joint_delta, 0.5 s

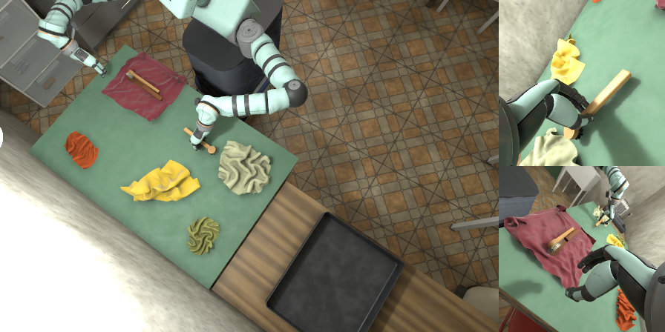R joints 88 74 -33 93 151 -108 -11, 582 -225 92, 0 0 -100, 0 100 0, 40, tips 12 13 104, 18 65 105, 3 66 105. L joints 116 95 -82 122 99 -79 74, 580 275 36, -9 7 -99, -99 10 10, 11, tips 13 -27 104, 18 -51 105, 4 -51 106. Torso joints 39. Base. Camera 797 667 1245, -20 -15 -97, -57 82 -1

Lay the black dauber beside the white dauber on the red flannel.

R499500500500500500500501t500500500i500501500m500500500 L589439496526568402660489t502484494i499510497m500506497
